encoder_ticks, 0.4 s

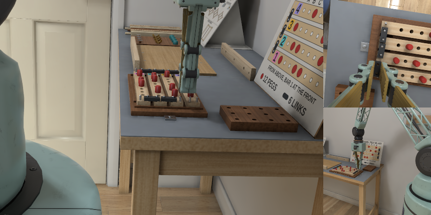R joints 27 39 114 -1 28 -116, 653 -315 74, -1 -1 -100, 100 0 -1, 13. Torso joints 105. Camera -285 -147 327, 94 -12 -32, -10 -99 6
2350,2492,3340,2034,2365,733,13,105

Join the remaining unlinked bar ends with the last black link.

2351,2494,3342,2049,2354,719,0,105
